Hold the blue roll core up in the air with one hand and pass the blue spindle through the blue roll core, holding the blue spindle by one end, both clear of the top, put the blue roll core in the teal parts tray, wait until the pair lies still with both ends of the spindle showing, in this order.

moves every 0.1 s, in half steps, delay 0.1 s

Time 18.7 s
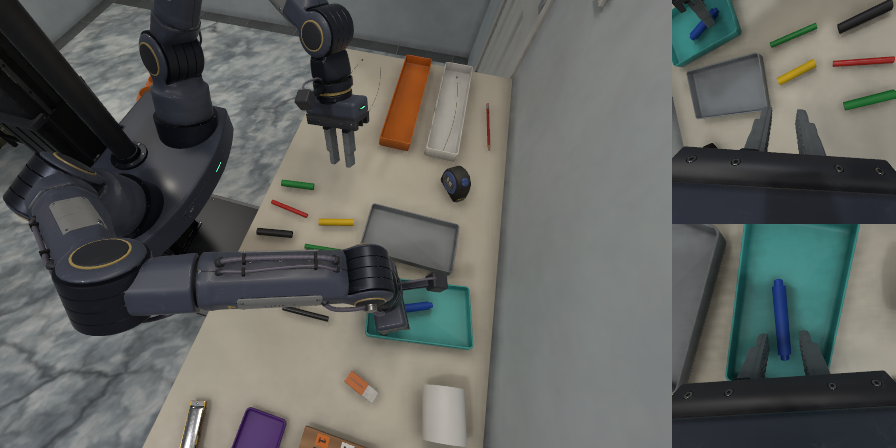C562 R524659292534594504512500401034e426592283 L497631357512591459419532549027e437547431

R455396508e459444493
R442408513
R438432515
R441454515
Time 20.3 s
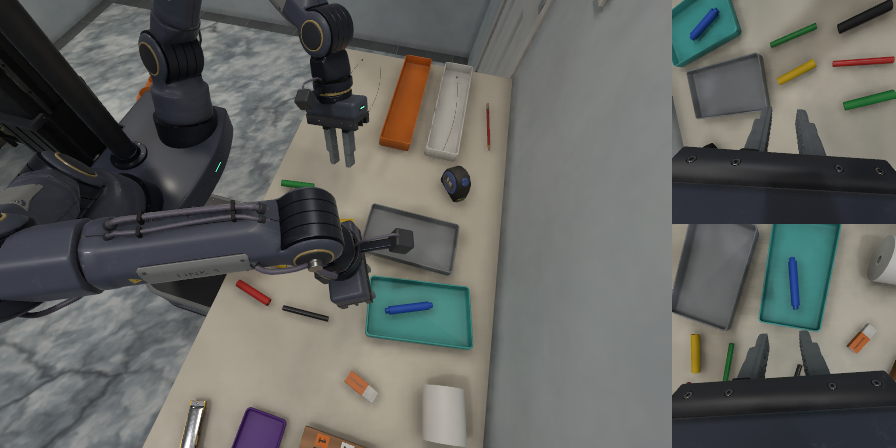C562 R507633296534594504512500401034e410573280 L497631357512591459419532549027e438547431

hold
hold
hold
hold
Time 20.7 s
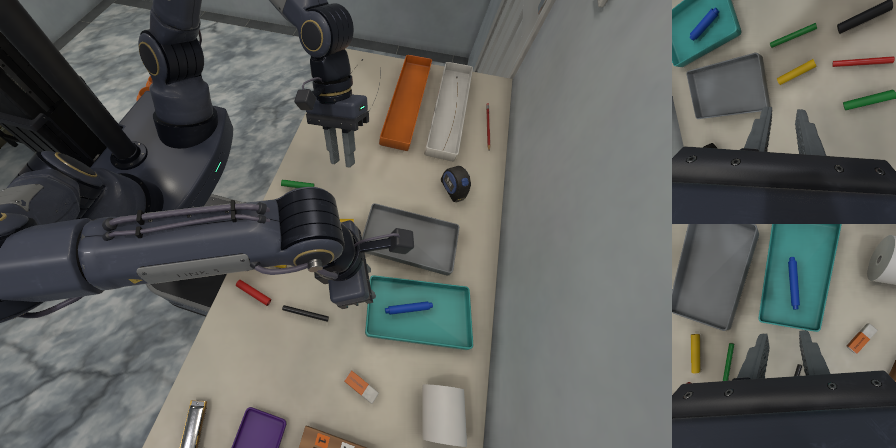C562 R507633296534594504512500401034e410573280 L497631357512591459419532549027e438547431

hold
hold
hold
hold
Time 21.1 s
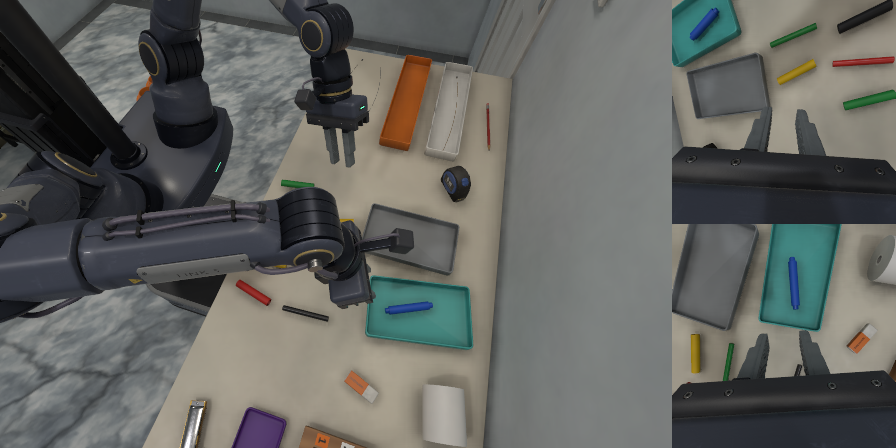C562 R507633296534594504512500401034e410573280 L497631357512591459419532549027e438547431

hold
hold
hold
hold
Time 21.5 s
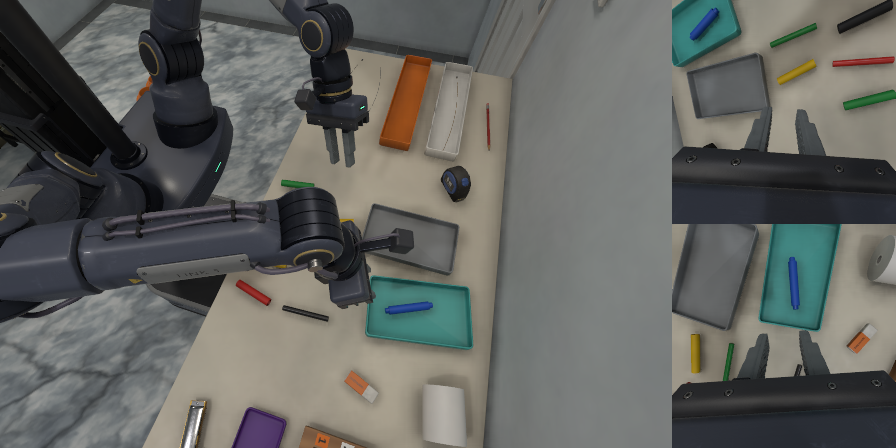C562 R507633296534594504512500401034e410573280 L497631357512591459419532549027e438547431

hold
hold
hold
hold
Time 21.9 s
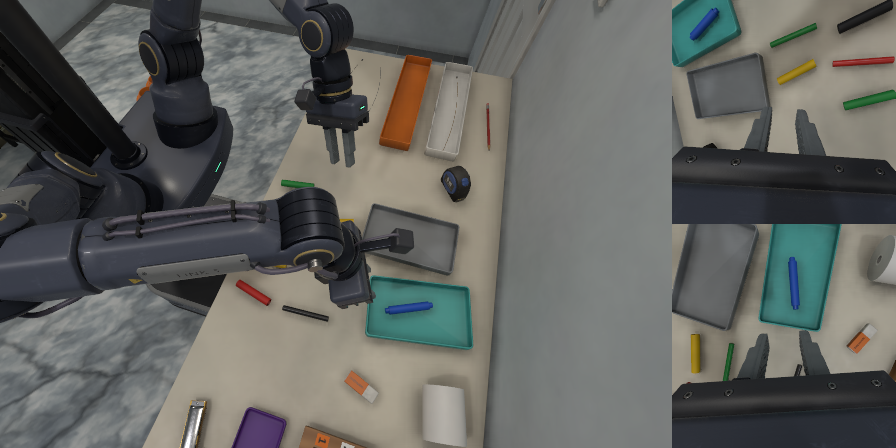C562 R507633296534594504512500401034e410573280 L497631357512591459419532549027e438547431

hold
hold
hold
hold
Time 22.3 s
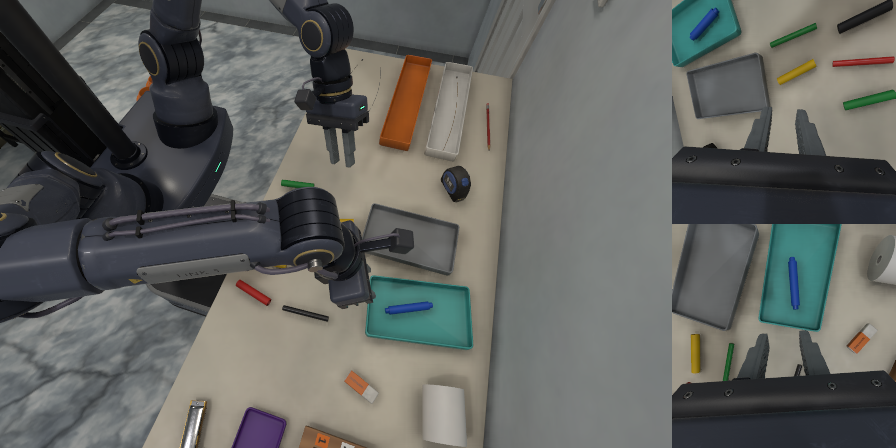C562 R507633296534594504512500401034e410573280 L497631357512591459419532549027e438547431

hold
hold
hold
hold
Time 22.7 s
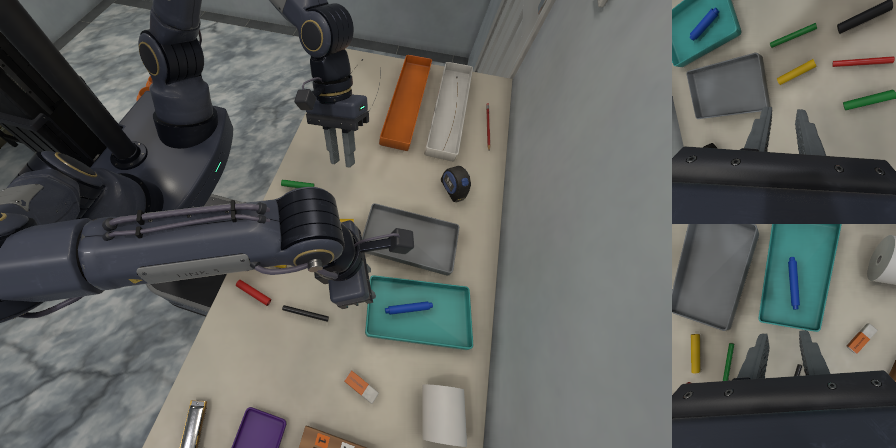C562 R507633296534594504512500401034e410573280 L497631357512591459419532549027e438547431

hold
hold
hold
hold
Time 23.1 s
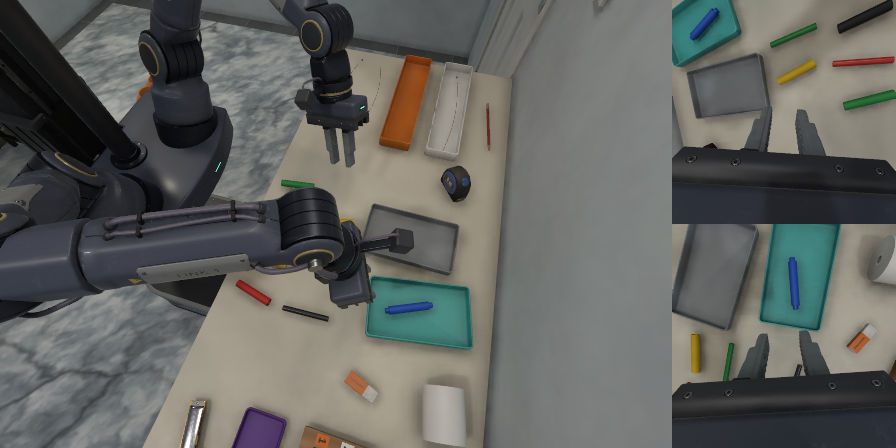C562 R507633296534594504512500401034e410573280 L497631357512591459419532549027e438547431

done
